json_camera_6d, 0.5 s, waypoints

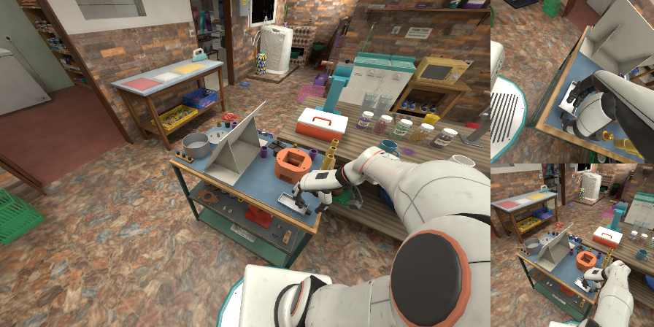R 260 173 662, 11 76 64, -81 -30 51, 44, tips 21 34 176, 34 99 178, 9 99 178, -14 57 94, -30 56 85. Base. Camera 666, 0 -71 -70
{"arm": {"position": [0.260, 0.173, 0.662], "rotation": [-0.576, 0.574, -0.582, -0.809, -0.301, 0.505], "gripper": 0.044, "thumb": [0.021, 0.034, 0.176], "index": [0.034, 0.099, 0.178], "middle": [0.009, 0.099, 0.178], "ring": [-0.014, 0.057, 0.094], "little": [-0.030, 0.056, 0.085]}, "base": [0.000, 0.000, 0.000]}

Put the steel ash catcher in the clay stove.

{"arm": {"position": [0.266, 0.202, 0.687], "rotation": [-0.581, 0.571, -0.580, -0.805, -0.300, 0.512], "gripper": 0.044, "thumb": [0.021, 0.034, 0.177], "index": [0.034, 0.099, 0.178], "middle": [0.009, 0.099, 0.178], "ring": [-0.014, 0.057, 0.094], "little": [-0.029, 0.055, 0.085]}, "base": [0.000, 0.000, 0.000]}
